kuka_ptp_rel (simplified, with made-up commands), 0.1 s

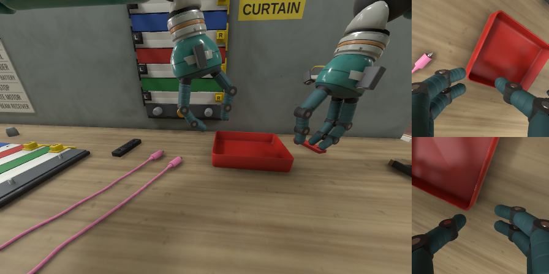R joints 73 66 -56 99 -81 84 -59, 468 -211 935, -8 26 -96, 26 -93 -27, 36, tips 0 -27 146, 12 26 147, -12 26 146. L joints 88 36 -60 89 -96 83 -6, 503 -14 966, 7 -27 -96, 26 -93 27, 37, tips 0 28 146, 12 -26 146, -12 -27 147. Torso joints 471. Base. Head 0 24. Camera 201 0 1056, 91 0 -41, 0 -100 0

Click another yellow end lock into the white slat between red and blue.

R: PTP_REL {A1 0.12, A2 -0.16, A3 -0.06, A4 -0.05, A5 -0.06, A6 0.07, A7 0.14}
R: GRIP(36.6)
L: PTP_REL {A1 -0.09, A2 0.15, A3 0.05, A4 0.06, A5 0.04, A6 -0.04, A7 -0.11}
L: GRIP(37.6)
SET_base({forward -4.0, left -14.9, turn_left -2.85})
